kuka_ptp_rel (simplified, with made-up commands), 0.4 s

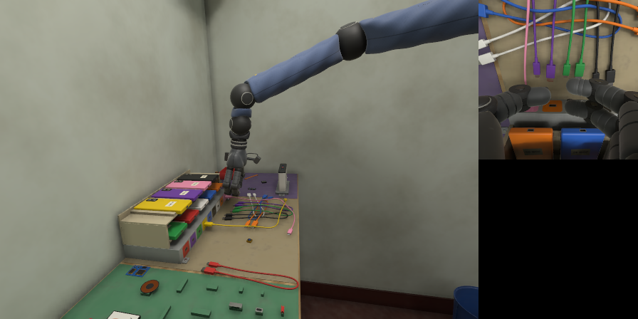R joints 93 29 -117 75 -59 4 35, 946 -228 867, 13 3 -99, -23 97 0, 18, tips 0 -21 159, 15 19 160, -15 19 160. Torso joints 782. Base. Camera 495 499 1200, 49 -84 -23, -87 -49 -5

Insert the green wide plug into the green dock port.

PTP_REL {A1 -0.34, A2 -0.79, A3 0.52, A4 2.15, A5 0.05, A6 -1.19, A7 -0.21}
GRIP(17.7)
